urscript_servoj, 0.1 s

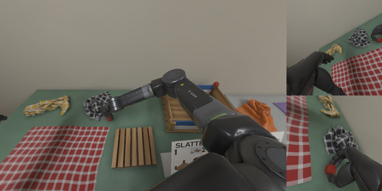R joints 80 18 -112 84 45 -43 68, 522 4 23, -1 0 -100, 91 42 -1, 27, tips 15 24 124, 24 67 125, 6 65 125, -10 41 58, -22 41 52. L joints 76 82 -55 123 81 -77 31, 401 339 313, 0 0 -100, -98 17 0, 96, tips 15 12 123, 21 -106 124, 4 -106 125, -13 -107 122, -28 -104 102. Torso joints 392. Base. Head -25 45. Camera 65 -32 627, 64 -30 -71, -42 -91 0
servoj([1.3968, 0.3081, -1.9476, 1.4650, 0.7792, -0.7567, 1.1874]) # right
rq_move(183) # right
set_thumb([0.015, 0.024, 0.124]) # right
set_index([0.024, 0.067, 0.125]) # right
set_middle([0.006, 0.065, 0.125]) # right
set_ring([-0.010, 0.041, 0.058]) # right
set_little([-0.022, 0.041, 0.052]) # right
servoj([1.3237, 1.4328, -0.9596, 2.1437, 1.4102, -1.3355, 0.5372]) # left
rq_move(0) # left
set_thumb([0.015, 0.012, 0.123]) # left
set_index([0.021, -0.106, 0.124]) # left
set_middle([0.004, -0.106, 0.125]) # left
set_ring([-0.013, -0.107, 0.122]) # left
set_little([-0.028, -0.104, 0.102]) # left
set_torso([0.392])
set_base([0.000, 0.000, 0.0000])
set_head([-0.4377, 0.7840])

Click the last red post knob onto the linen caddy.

servoj([1.4218, 0.3180, -1.9378, 1.4900, 0.8030, -0.7750, 1.1766]) # right
rq_move(255) # right
set_thumb([0.017, 0.049, 0.116]) # right
set_index([0.022, 0.054, 0.121]) # right
set_middle([0.006, 0.054, 0.120]) # right
set_ring([-0.010, 0.042, 0.056]) # right
set_little([-0.022, 0.041, 0.051]) # right
set_base([0.000, 0.000, 0.0001])
